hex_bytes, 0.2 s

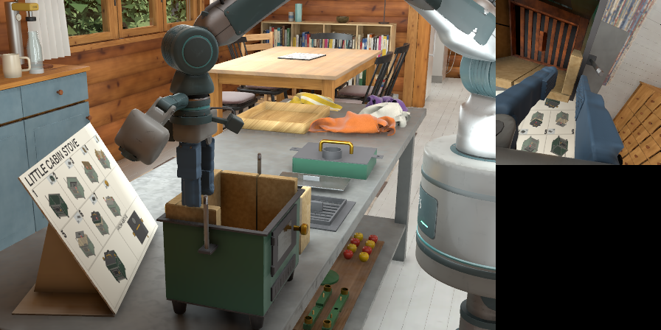R -94 356 988, -1 100 -1, -34 -1 -94, 36. Base. Camera 590, 0 29 96, 100 0 0

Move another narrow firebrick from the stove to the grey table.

8007F78E4800800800999800800800
